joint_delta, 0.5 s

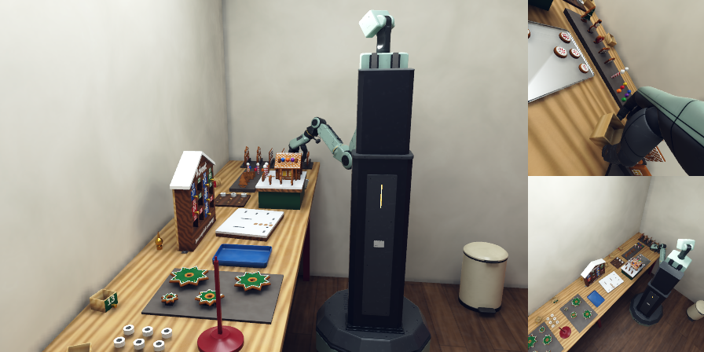R joints -38 22 100 23 -87 -62, 513 432 940, 34 5 -94, -15 99 0, 34, tips 19 20 149, 20 92 150, 8 54 76, -13 52 68. Torso joints 665. Base. Camera -2170 210 1611, 95 15 -28, 15 -99 -2

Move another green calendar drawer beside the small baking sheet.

R438459573326526728485t501516498i502484498m500500500r500500500 B500500500
